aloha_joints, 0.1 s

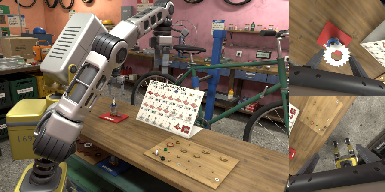R joints 150 -13 -132 38 -16 112 -138, 403 28 497, 0 0 -100, 0 -100 0, 110. L joints 83 89 -68 51 -100 102 28, 281 714 191, 0 0 -100, 92 -39 0, 75. Torso joints 406. Base. Camera 176 -818 661, 19 93 -31, 98 -18 3
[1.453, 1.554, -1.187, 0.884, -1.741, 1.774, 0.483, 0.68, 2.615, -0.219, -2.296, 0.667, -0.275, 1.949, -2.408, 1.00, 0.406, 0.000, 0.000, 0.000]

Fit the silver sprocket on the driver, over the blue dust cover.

[1.454, 1.547, -1.186, 0.882, -1.746, 1.775, 0.486, 0.59, 2.616, -0.215, -2.296, 0.674, -0.275, 1.946, -2.408, 1.00, 0.406, 0.000, 0.000, 0.029]
